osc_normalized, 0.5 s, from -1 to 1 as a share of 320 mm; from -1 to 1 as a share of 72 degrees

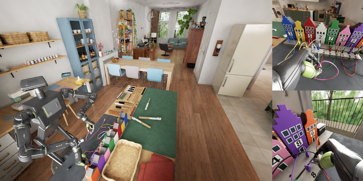R 627 -225 57, 60 20 -78, 33 -95 1, 1, tips 15 36 124, 17 59 125, 7 45 62, -10 43 56, -22 42 51. L 470 29 100, 25 -57 -78, -91 -42 1, 1, tips 15 -36 123, 16 -59 125, 6 -45 62, -10 -43 56, -22 -42 50. Base. Camera 1191 -595 1077, -27 82 -51, 95 31 -2

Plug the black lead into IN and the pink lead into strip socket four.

[-0.003, 0.003, -0.023, 0.000, 0.000, 0.000, 0.99, 0.005, 0.037, -0.023, 0.007, -0.038, -0.024, 0.000, 0.000, 0.000, 0.000, 0.000, 0.000, 0.000, 0.000, 0.000, 0.000, 0.000, 0.000, 0.000, 0.000, 0.000, 1.00, 0.000, 0.000, 0.000, 0.000, 0.000, 0.000, 0.000, 0.000, 0.000, 0.000, 0.000, 0.000, 0.000, 0.000, 0.000, 0.000, 0.000, 0.000]
